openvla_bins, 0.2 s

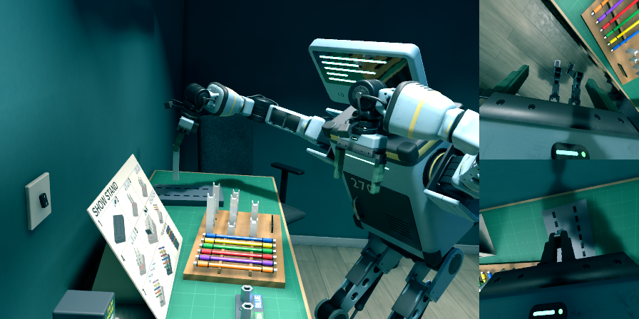R -233 -44 1581, -40 89 23, -6 -27 96, 9. L 281 51 1045, -7 96 27, -52 -26 81, 110. Base. Camera 601, 6 -96 -27

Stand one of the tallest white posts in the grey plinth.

103 130 153 128 124 127 1 128 128 128 128 128 128 255 128 128 128
